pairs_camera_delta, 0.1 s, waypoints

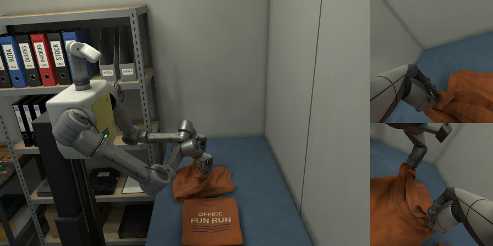R 108 272 1688, 7 92 40, 71 -32 63, 0, tips 17 42 135, 24 58 136, 7 58 135, -11 53 132. L 105 182 1898, 6 92 40, -71 32 -63, 1, tips 17 -39 135, 26 -55 136, 5 -57 136, -11 -52 132. Base. Camera 1077, -7 -92 -40

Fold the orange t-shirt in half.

R: position x=+0 y=+4 z=-9 rotation rx=+0.0 ry=-0.5 rz=-0.3 grip=-1 thumb thumb_x=+6 thumb_y=+41 thumb_z=-23 index index_x=-4 index_y=-24 index_z=-12 middle middle_x=-2 middle_y=-12 middle_z=-7 ring ring_x=+0 ring_y=-2 ring_z=-1 | L: position x=+5 y=+4 z=-9 rotation rx=+0.0 ry=-0.2 rz=-0.3 grip=-1 thumb thumb_x=+5 thumb_y=-41 thumb_z=-21 index index_x=-6 index_y=+22 index_z=-11 middle middle_x=+1 middle_y=+14 middle_z=-7 ring ring_x=+0 ring_y=+0 ring_z=+0 | base forward=+3 left=+0 turn_left=+0.8
